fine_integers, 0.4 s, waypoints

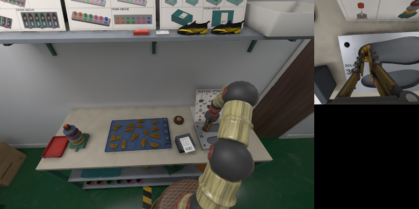R 506 -411 65, 0 0 -100, -21 -98 0, 10. Base. Camera 56 161 950, 67 -21 -72, -30 -95 0
50587,-41075,6498,-31194,3319,46,955,0,0,0

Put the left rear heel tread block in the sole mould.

50575,-40443,5498,-31219,3180,35,718,60,27,0
